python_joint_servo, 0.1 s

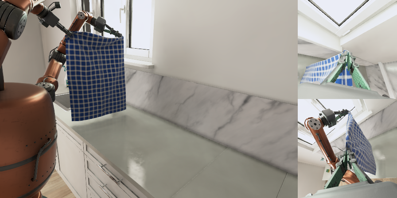R joints 163 19 -66 63 -59 55 65, 155 425 1536, 29 83 -48, 74 -51 -43, 2. L joints 82 122 -26 79 108 -81 -137, 416 712 1540, 90 9 -42, 35 -71 61, 3. Torso joints 367. Camera 644 -746 1524, 1 95 -31, 100 0 5
right.servo_j([2.845, 0.329, -1.160, 1.098, -1.031, 0.966, 1.127])
right.gripper.move(0.002)
left.servo_j([1.434, 2.135, -0.458, 1.384, 1.885, -1.419, -2.390])
left.gripper.move(0.003)
torso.move(0.367)

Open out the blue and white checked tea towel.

right.servo_j([2.835, 0.310, -1.089, 1.057, -1.105, 0.989, 1.078])
right.gripper.move(0.005)
left.servo_j([1.448, 2.115, -0.429, 1.345, 1.872, -1.413, -2.450])
left.gripper.move(0.006)
torso.move(0.369)
